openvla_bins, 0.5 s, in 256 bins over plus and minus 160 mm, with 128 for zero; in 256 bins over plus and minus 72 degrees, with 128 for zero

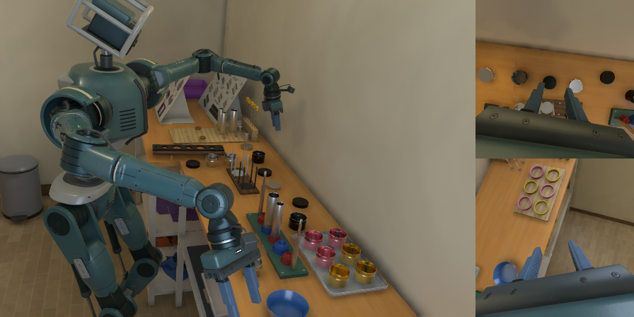R 13 281 834, 27 96 4, -69 22 -69, 52. L 160 -136 1782, 16 87 46, 17 44 -88, 40. Base. Camera 830, 9 -91 -41

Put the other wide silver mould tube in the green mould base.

128 128 128 128 128 128 120 128 128 128 128 128 128 93 98 145 145
